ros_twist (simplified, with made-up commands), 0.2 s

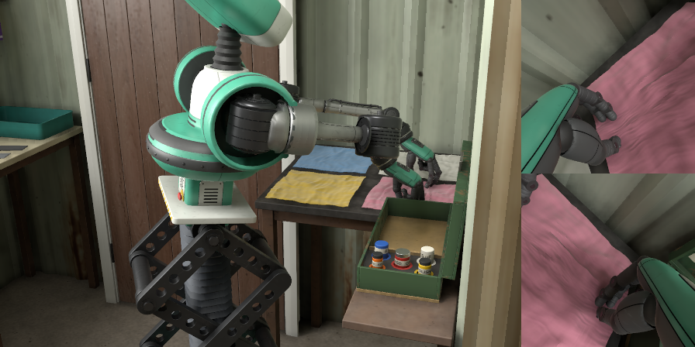R 549 58 795, 0 0 -100, 88 -48 0, 1, tips 15 38 125, 24 50 125, 6 58 125, -10 40 66, -22 39 60. L 671 209 796, 1 0 -100, -75 66 0, 25, tips 15 -34 124, 24 -71 126, 7 -79 125, -10 -40 66, -21 -39 60. Base. Camera -241 -1381 1487, 24 91 -34, 96 -26 -3

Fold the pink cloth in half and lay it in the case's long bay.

right_twist: {linear: {x: 0.000, y: 0.000, z: 0.000}, angular: {x: 0.00, y: 0.00, z: 0.00}}
right_gripper: {position: 0.000}
right_thumb: {thumb_x: -0.001, thumb_y: 0.011, thumb_z: 0.004}
right_index: {index_x: 0.001, index_y: -0.013, index_z: -0.002}
right_middle: {middle_x: -0.001, middle_y: -0.007, middle_z: 0.003}
right_ring: {ring_x: 0.000, ring_y: 0.000, ring_z: 0.000}
right_little: {little_x: 0.000, little_y: 0.000, little_z: 0.000}
left_twist: {linear: {x: 0.000, y: 0.000, z: 0.000}, angular: {x: 0.00, y: 0.00, z: 0.00}}
left_gripper: {position: 0.022}
left_thumb: {thumb_x: 0.000, thumb_y: -0.005, thumb_z: 0.000}
left_index: {index_x: 0.000, index_y: 0.000, index_z: 0.000}
left_middle: {middle_x: 0.000, middle_y: 0.000, middle_z: 0.000}
left_ring: {ring_x: 0.000, ring_y: 0.000, ring_z: 0.000}
left_little: {little_x: 0.000, little_y: 0.000, little_z: 0.000}
cmd_vel: {linear: {x: 0.000, y: 0.000}, angular: {z: 0.00}}
